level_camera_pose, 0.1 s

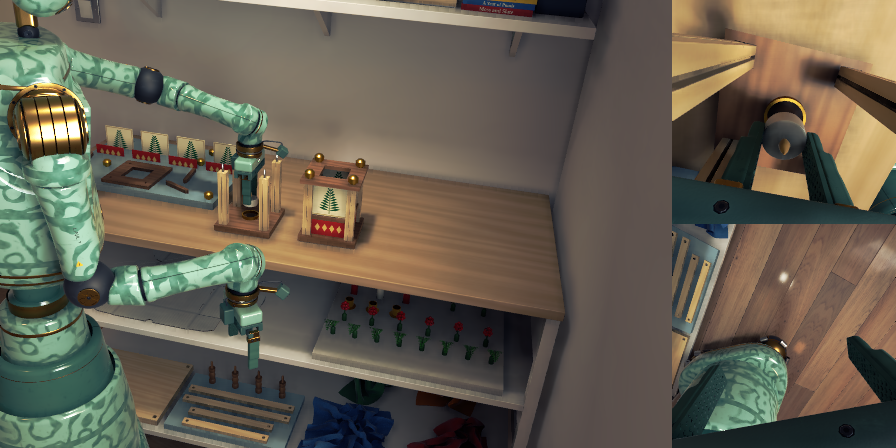R -145 904 1128, 0 100 0, 46 0 -89, 110. L -182 767 1579, 0 100 0, -21 0 -98, 36. Base. Camera 1625, 3 47 88, 100 -6 0
R464726532500600500546500411110 L455692645500600500479500402036 B500500500

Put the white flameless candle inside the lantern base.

L454696644501600500479500402030
